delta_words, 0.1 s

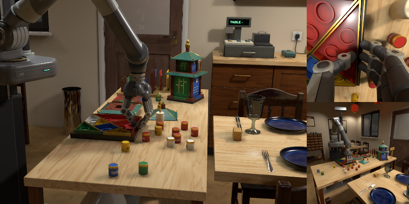R -59 470 1478, 0 100 1, 99 0 -15, 6, tips 0 -16 176, 30 13 178, 0 13 177, -30 13 177. Base. Camera 515, 0 25 97, 100 -2 0

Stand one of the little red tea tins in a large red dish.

R up 13 near 1 tipaway 0 open 11t500494500i500506501m500506501r500507501 B500500500
